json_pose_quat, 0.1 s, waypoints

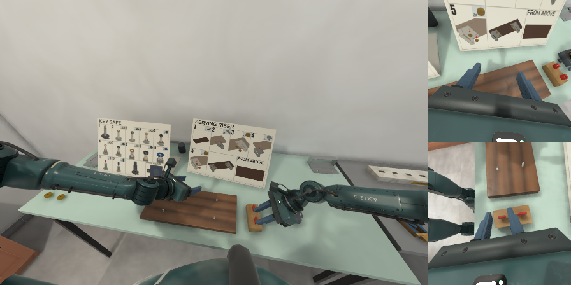R 395 -113 865, -6 63 -77, 99 12 1, 33. L 461 163 914, 67 -37 -64, -48 -88 1, 78. Base. Camera 115 13 1403, 79 12 -60, 15 -99 0
{"right": {"position": [0.395, -0.113, 0.865], "rotation": [0.249, -0.623, -0.705, -0.230], "gripper": 0.033}, "left": {"position": [0.461, 0.163, 0.914], "rotation": [0.108, 0.878, -0.224, 0.408], "gripper": 0.078}, "base": [0.000, 0.000, 0.000]}

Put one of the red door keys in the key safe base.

{"right": {"position": [0.395, -0.114, 0.854], "rotation": [0.252, -0.622, -0.703, -0.234]}, "left": {"rotation": [0.110, 0.878, -0.223, 0.408]}, "base": [0.000, 0.000, -0.001]}
